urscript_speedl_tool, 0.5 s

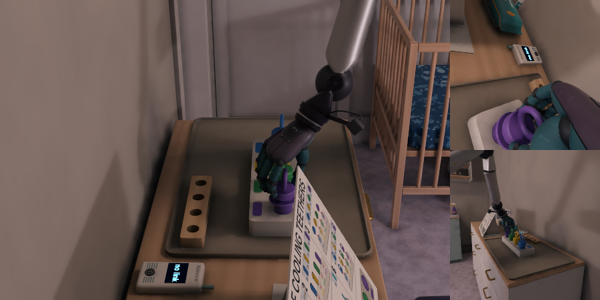R 96 736 1167, -8 99 11, -83 -1 -56, 42, tips 15 20 124, 22 77 125, 4 76 125, -12 70 122, -28 72 110. Base. Camera 839, -2 48 87, 100 4 0

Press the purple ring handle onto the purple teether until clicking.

speedl(in_tool([-0.003, 0.000, 0.005, -0.01, 0.25, 0.00]), a=5)
rq_move(183)
set_thumb([0.000, 0.000, 0.000])
set_index([0.000, 0.000, 0.000])
set_middle([0.000, 0.000, 0.000])
set_ring([0.000, 0.000, 0.000])
set_little([0.000, 0.000, 0.000])
set_base([0.000, 0.000, 0.000])
